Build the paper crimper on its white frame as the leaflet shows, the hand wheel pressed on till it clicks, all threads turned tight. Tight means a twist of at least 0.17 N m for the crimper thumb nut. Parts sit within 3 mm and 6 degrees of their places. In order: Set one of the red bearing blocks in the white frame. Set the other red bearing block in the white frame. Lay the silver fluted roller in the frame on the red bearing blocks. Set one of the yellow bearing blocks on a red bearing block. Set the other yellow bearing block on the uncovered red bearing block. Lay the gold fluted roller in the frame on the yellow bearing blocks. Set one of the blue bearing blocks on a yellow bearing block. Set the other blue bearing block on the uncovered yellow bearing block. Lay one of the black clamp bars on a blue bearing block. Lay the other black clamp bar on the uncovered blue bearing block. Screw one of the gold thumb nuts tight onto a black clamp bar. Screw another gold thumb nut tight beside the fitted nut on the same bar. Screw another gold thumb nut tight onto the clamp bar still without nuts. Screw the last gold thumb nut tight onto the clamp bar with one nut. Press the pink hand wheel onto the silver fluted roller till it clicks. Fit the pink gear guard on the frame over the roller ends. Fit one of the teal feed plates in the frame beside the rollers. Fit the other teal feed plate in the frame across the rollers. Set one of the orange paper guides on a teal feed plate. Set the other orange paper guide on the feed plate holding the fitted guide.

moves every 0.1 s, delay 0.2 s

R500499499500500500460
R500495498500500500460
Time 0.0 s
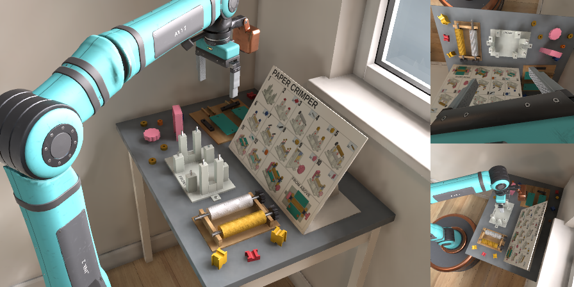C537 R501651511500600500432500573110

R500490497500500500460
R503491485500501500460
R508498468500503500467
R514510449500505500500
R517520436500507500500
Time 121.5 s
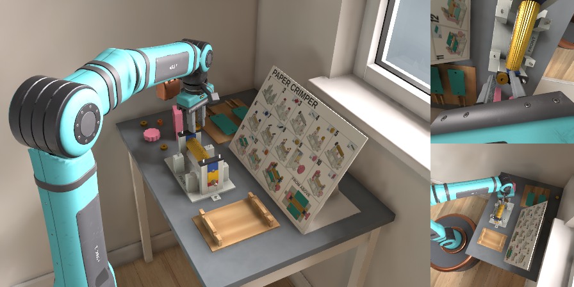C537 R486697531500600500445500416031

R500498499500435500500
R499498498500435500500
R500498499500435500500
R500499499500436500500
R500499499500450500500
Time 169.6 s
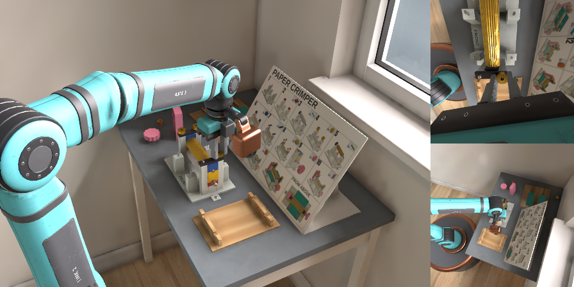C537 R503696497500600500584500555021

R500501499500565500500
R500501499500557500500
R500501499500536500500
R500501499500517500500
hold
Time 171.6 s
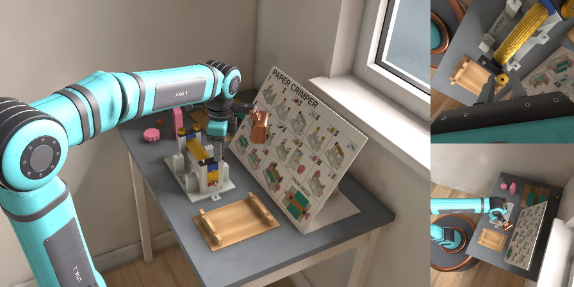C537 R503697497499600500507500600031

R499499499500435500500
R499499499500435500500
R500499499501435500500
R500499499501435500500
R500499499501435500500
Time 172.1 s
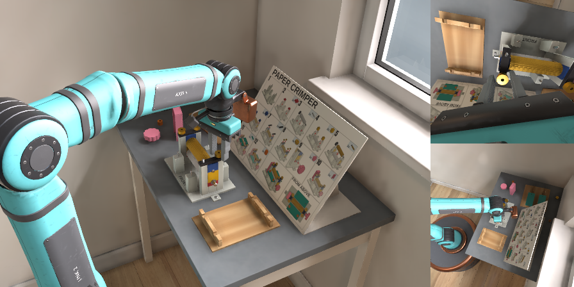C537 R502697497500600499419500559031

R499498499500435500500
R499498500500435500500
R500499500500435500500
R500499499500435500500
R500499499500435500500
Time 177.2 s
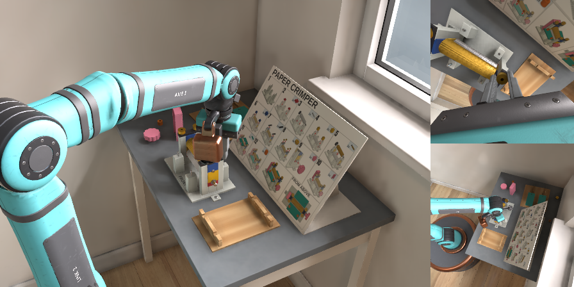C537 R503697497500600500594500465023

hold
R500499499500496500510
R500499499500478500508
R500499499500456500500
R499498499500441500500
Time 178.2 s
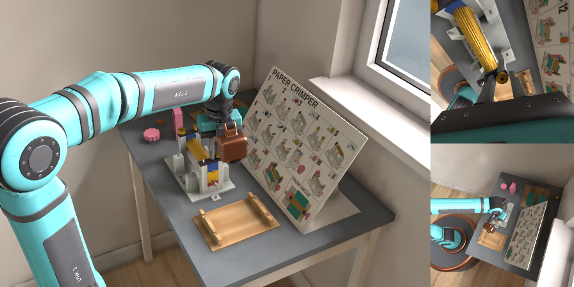C537 R503697497500600500593500538031

R500499499500435500500
R500499499500435500500
R499499499501435500500
R499499499501435500500
R499499499501435500500
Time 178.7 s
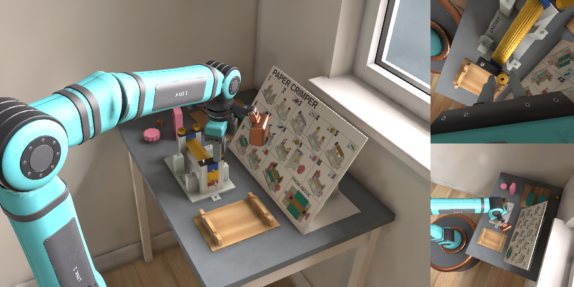C537 R503697497500600499517501599031

R500499500500435500500
R500499500500435500500
R500499499500435500500
R499499499500435500500
R499499499500435500500
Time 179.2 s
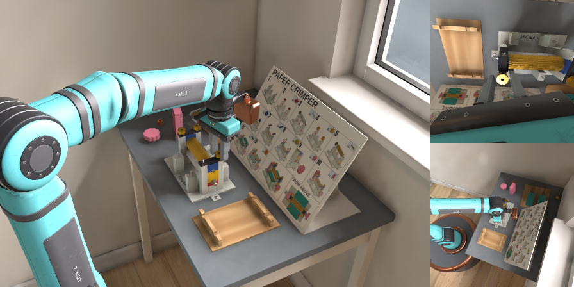C537 R503697497500600499425500567031

R499499499500435501500
R500499499500435501500
R500499499500435501500
R500499499501435500500
R500499499500435500500
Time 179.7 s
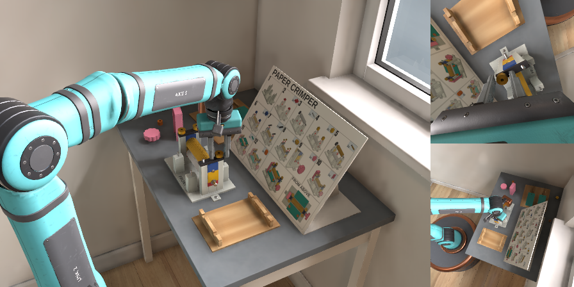C537 R503697497500600499407499462031

R500498499500435500500
R500499500500435500500
R499499500500435500500
R499499499500435500500
R499499499500435500500
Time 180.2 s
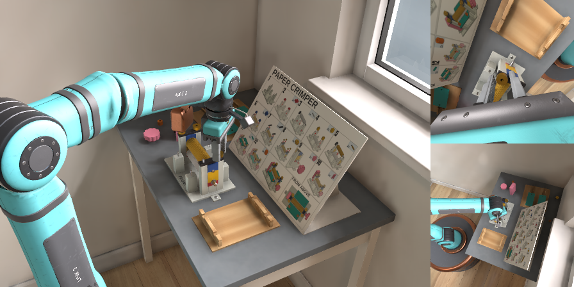C537 R503697497500600500473500404031

R500499499500435500500
R500499500500449500500
R500499500500471500500
hold
R499499499
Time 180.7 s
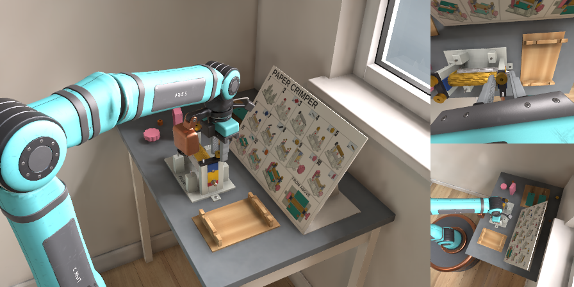C537 R503697497500600500565500424031

hold
R499499499500500500500
hold
R500499499500505500469
R500498499500525500500
R500499499500546500500
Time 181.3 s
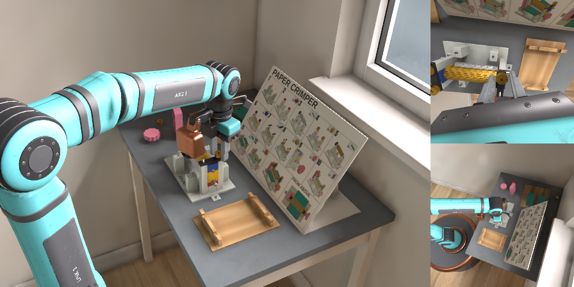C537 R503697497500600500571500430031

R500499499500560500500
R500498499499564500500
R500498499499565500500
R500499499500566500500
R500499499500566500500
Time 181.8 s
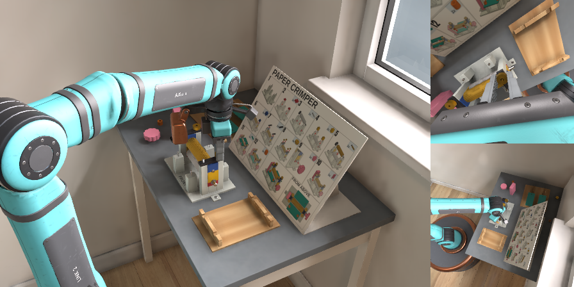C537 R502697497500600500505500400021

R500499498500566500500
R500499498500565500500
R500499498500565500500
R500499498500565500500
R500499498500566500500
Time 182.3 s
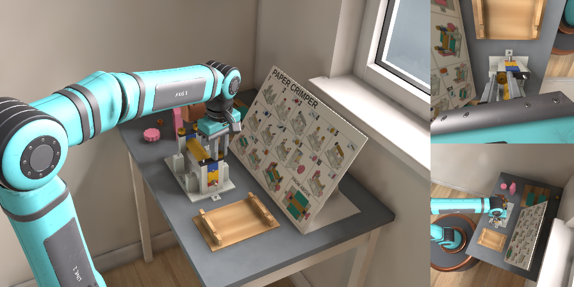C537 R503697497499600500418499443021

R500499498500566500500
R500499498500566500500
R500499498500565500500
R500499498500565500500
R500499498500565500500
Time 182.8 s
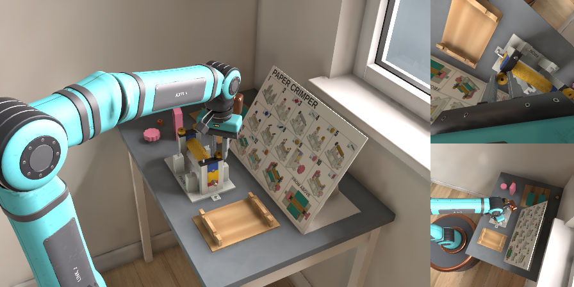C537 R503697497499600500413499549021

R499499498500566500500
R499499498500566500500
R499499498500565500500
R500499498500565500500
R500499499500565500500
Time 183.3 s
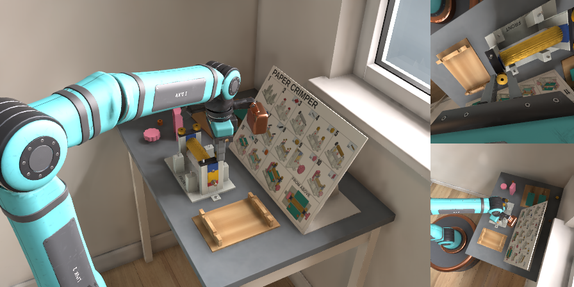C537 R503697497500600500486500599021

R500499499500566500500
R500499499500566500500
R500499499500565500500
R500499499500565500500
R500499499500565501500
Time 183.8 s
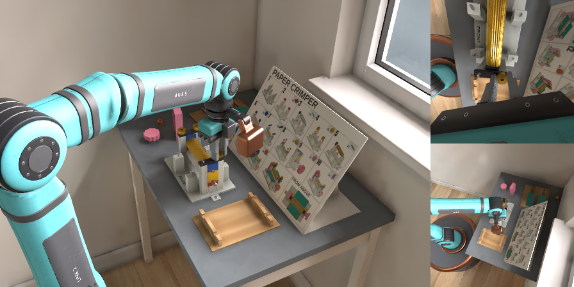C537 R503697497500600500577500564021

R500499499500565501500
R500499499500564501500
R500499499500549500500
R500498499500527500500
hold
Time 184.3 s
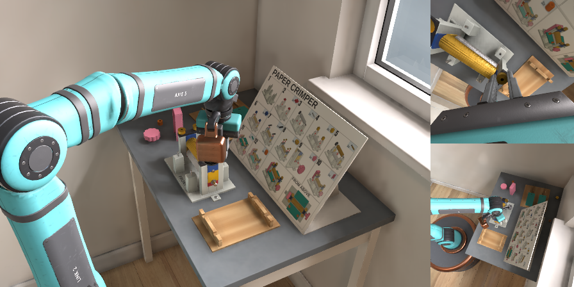C537 R503697497500600500596500470021

R500498499500502500500
hold
hold
R500498499500477500510
R500498499500455500500
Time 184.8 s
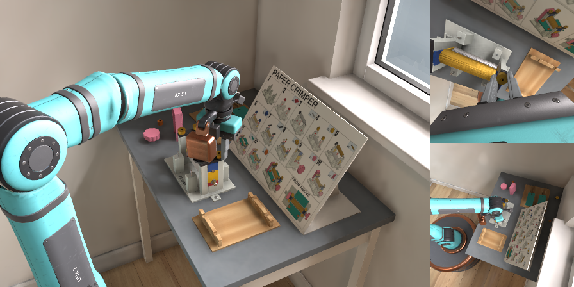C537 R503697497500600500590500456021

R500499499500439500500
R499499499500435500500
R499499499500435500500
R499499499500435500500
R499499499500436500500
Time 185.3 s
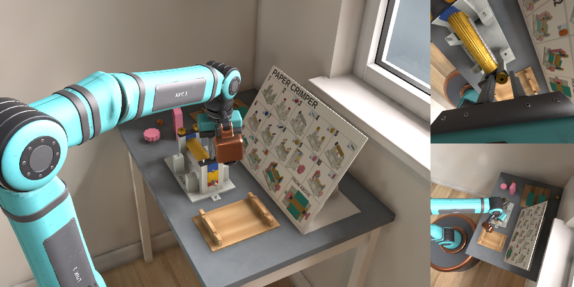C537 R503697497500600500596500528031

R499499499500435500500
R500499499500435500500
R500499499501435500500
R500499499501436500500
R499499499501436500500
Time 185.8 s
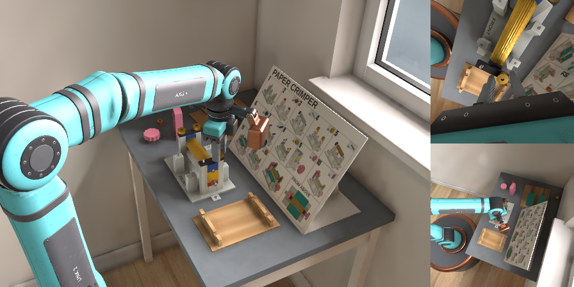C537 R503697497499600499528501596031

R499499499500436500500
R499499499500435500500
R500499499501435500500
R500499499501435500500
R500499499501436500500
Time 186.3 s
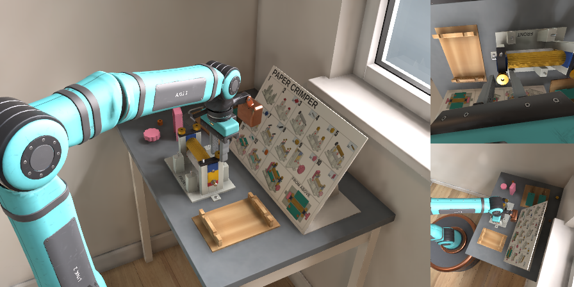C537 R503697497499600499434500575031

R499499500500436500500
R499499500500435500500
R500499499500435500500
R500499499500435500500
R500499499500436500500
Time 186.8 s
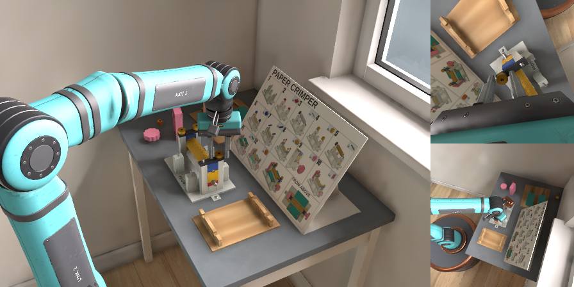C537 R502697497500600499401500484031

R499499500500436500500
R499499499500435501500
R500499499500435501500
R500499499500435500500
R500499500500436500500
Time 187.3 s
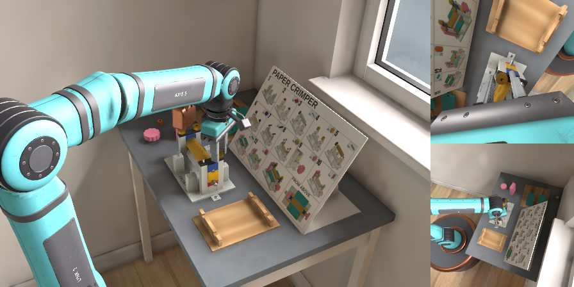C537 R502697497500600500461500408031

R499498499500436500500
R500498499500436500500
R500499499500449500500
R500499500500471500500
hold
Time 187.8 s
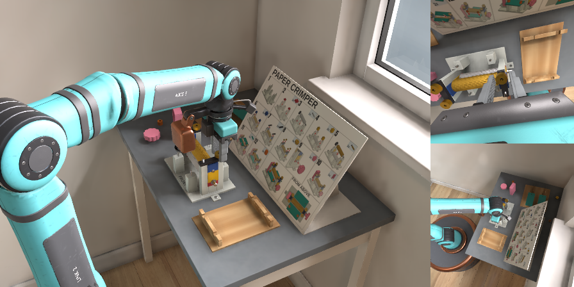C537 R503697497500600500556500417031

R499499499
hold
hold
hold
R500499500500523500469
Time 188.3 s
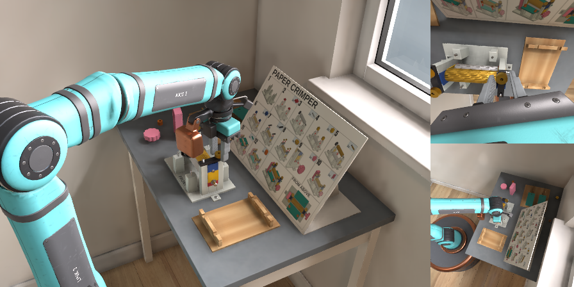C537 R503697497500600500569500427031

R500499500500545500500
R499499499500562500500
R500499499500566500500
R500499499500567500500
R500499499500567500500
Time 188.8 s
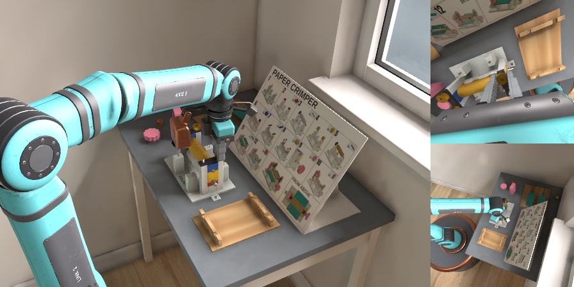C537 R502697497500600500522500402023

R500499499500566500500
R500499498499566500500
R500499498499566500500
R500499498500567500500
R500499498500567500500
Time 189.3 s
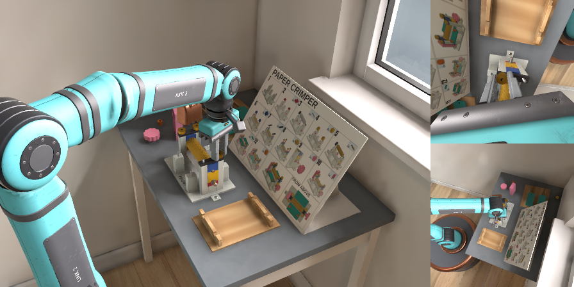C537 R503697497499600500427499431023

R500499498500566500500
R500499498499566500500
R500499498499566500500
R500499498499566500500
R500499498500566499500
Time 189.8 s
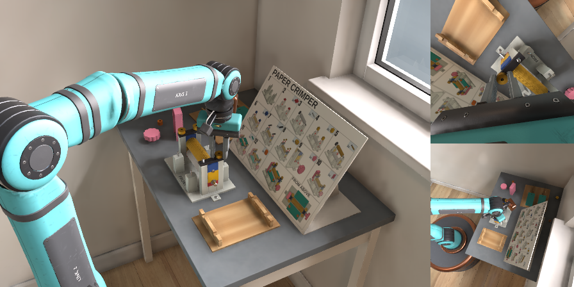C537 R503697497499600500407499537023

R500499498500567499500
R500499498499567500500
R500499499499567500500
R500499499499566500500
R500499499499566500500
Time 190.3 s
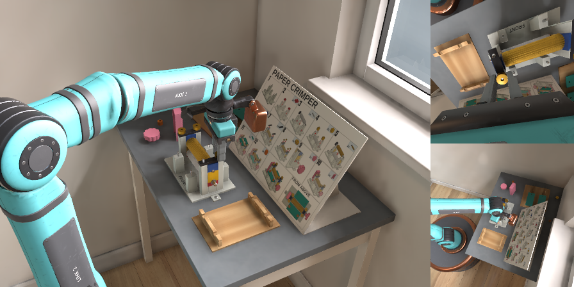C537 R503697497499600500475499597023

R500499499500566500500
R499499499500567500500
R499499499500567500500
R499499499500566500500
R499499499500562500500
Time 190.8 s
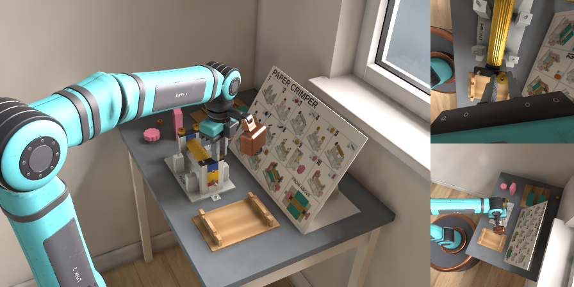C537 R503697497500600500570500571021

R499499499500544500500
hold
hold
hold
hold
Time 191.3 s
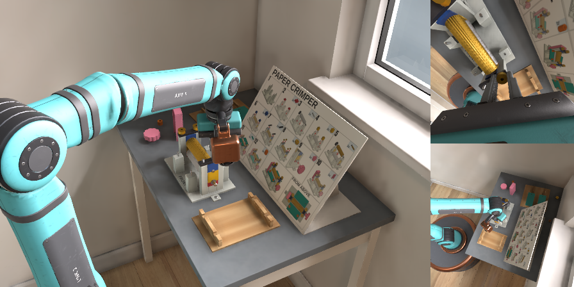C537 R503697497500600500599500511021

R500499499500516500500
R500499499500531500500
R500499499500542500500
R500499499500542500500
R500499499500530500500
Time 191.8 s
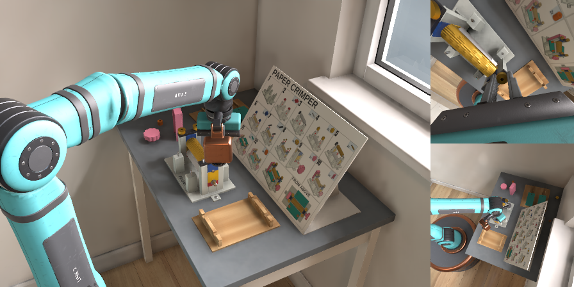C537 R503697497500600500598500482021

hold
hold
R500499500500502500500
hold
hold
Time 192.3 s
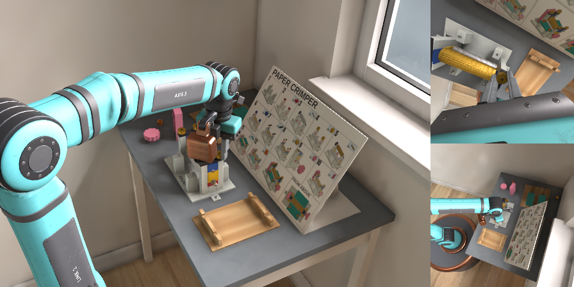C537 R502697497500600500591500458021

R500499499500501500511
hold
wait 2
R500497500
R500489500500499500500
R500478503499496500500
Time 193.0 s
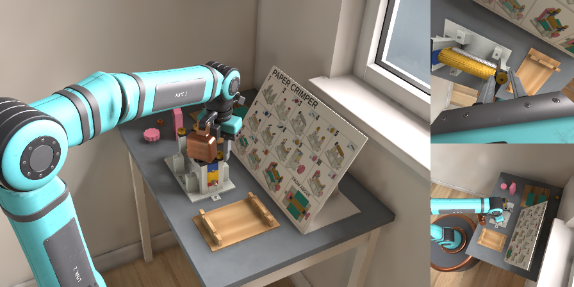C537 R503697497500600500590500456032

R504466516496486502500
R510458532492474503500
R517462549487463503500
R520469558484455501500
R522478562482449499500
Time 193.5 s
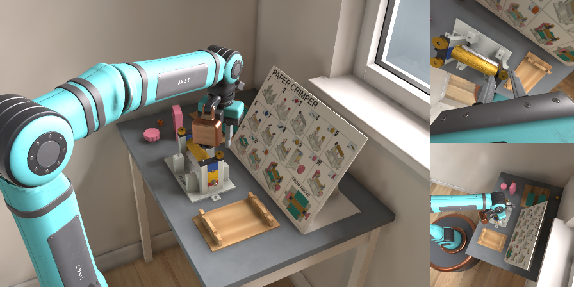C537 R504687502499600495595500470032

R523484563481446496500
R525491562482445493500
R526495562483444490500
R526499563485444487500
R526501564488444484500
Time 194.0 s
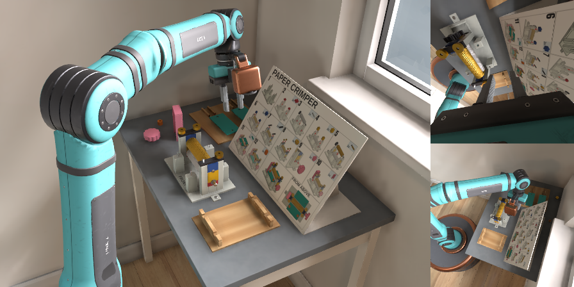C537 R514677529514595472589500545032

R526505567491444482500
R526508569494444481500
R526513572497444480500
R524516575500446480500
R522520575504449482500
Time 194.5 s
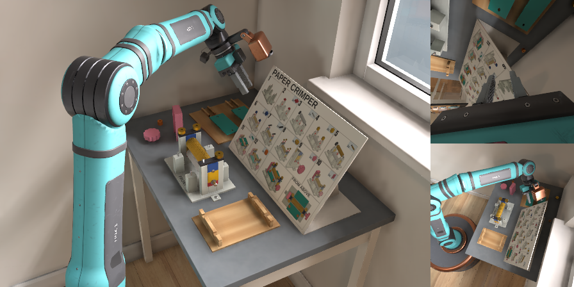C537 R526679558556582486525500597032

R520525575505455484500
R519531571505466488500
R518536566505477493500
R517542561503487497500
R516546555
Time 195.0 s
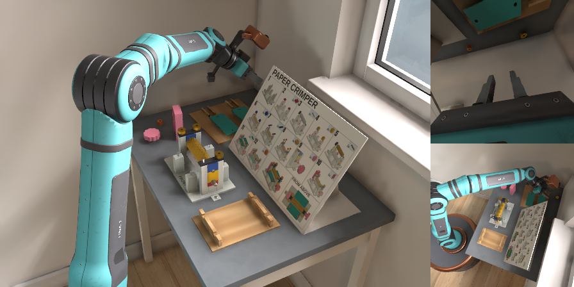C537 R536688591568565534455501589032

R514549547
R511549537
R507540523
R503528511501500499500
R501514503
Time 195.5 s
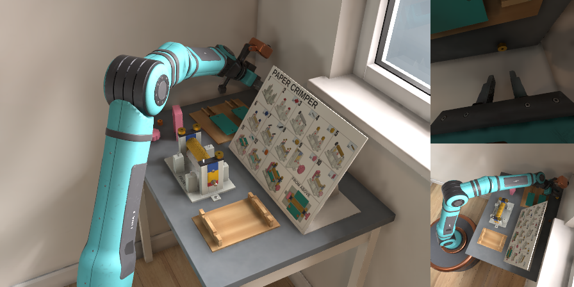C537 R543709615565563542445500584032

R500505500
hold
hold
R500508499
R501517499
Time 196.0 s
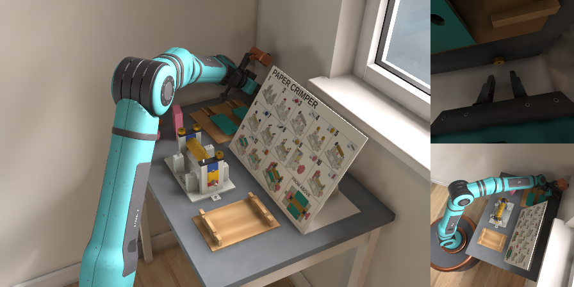C537 R544717618566562543445500584032

R501523499
R501520498
R500512498
hold
hold
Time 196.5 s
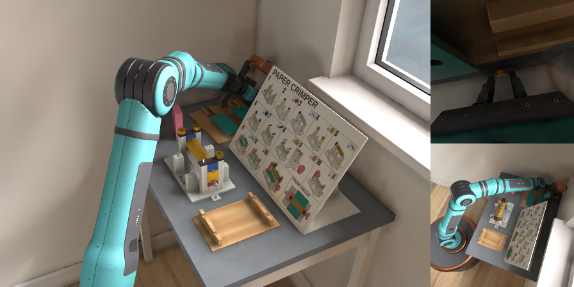C537 R544725618566562543445500584032

hold
R499498499500500500467
hold
hold
R500498499
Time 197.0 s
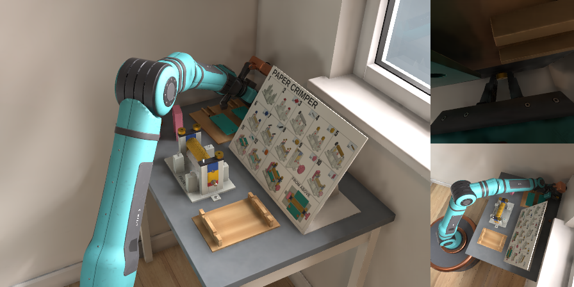C537 R544726618566562543445500584023

R500497499
R499488498
R496477495500499500500
R484463484501498500500
R471456470501496500500
R459455458500495500500
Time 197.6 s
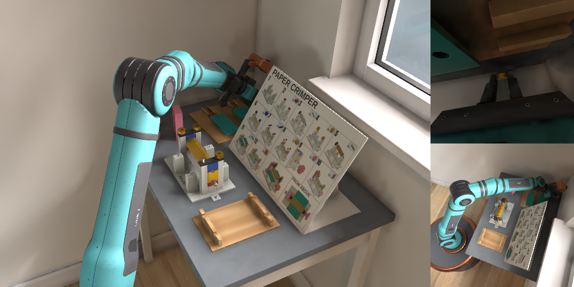C537 R543722617566562543445500583022

R453461452500494501500
R450469450500493501500
R448474448500492501500
R446478447499491500500
R446480446499491500500
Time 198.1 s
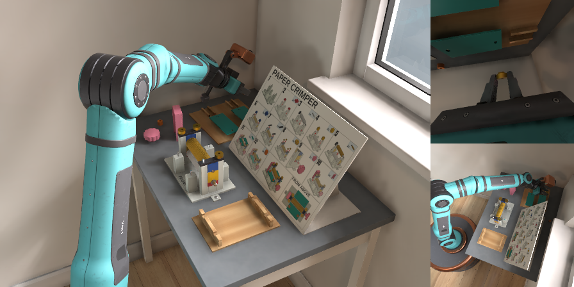C537 R524705599562561549438500578022

R445483446500491500500
R445486445500491501500
R444489445500491501500
R444492445499491501500
R444495445499491501500
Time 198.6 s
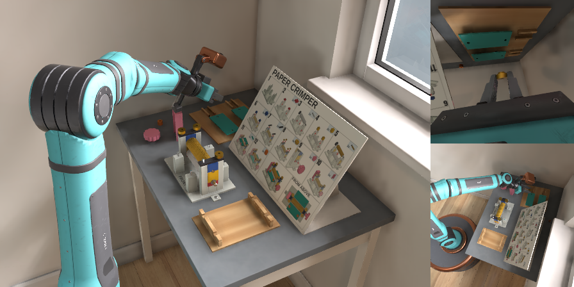C537 R499697575554561558427500569022

R444498445499490501500
R444503445500490500500
R444507445500491500500
R445515446500492500500
R447522447500492501500
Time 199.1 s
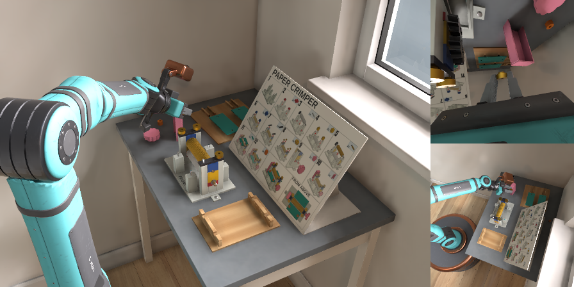C537 R475696550546561565418500558022

R451535452499492501500
R457545458499493501500
R468551470499494501500
R480551481
R489542490500497501500
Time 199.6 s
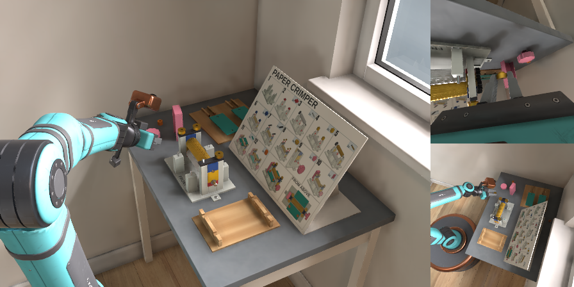C537 R453710529538561569412500548022

R495529496
R498516498500499500500
R500509499
R500505499
hold
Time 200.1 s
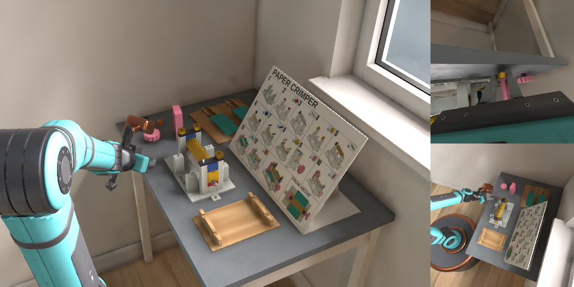C537 R449725526535562570411500545022

hold
hold
R500498500500500500515
hold
hold
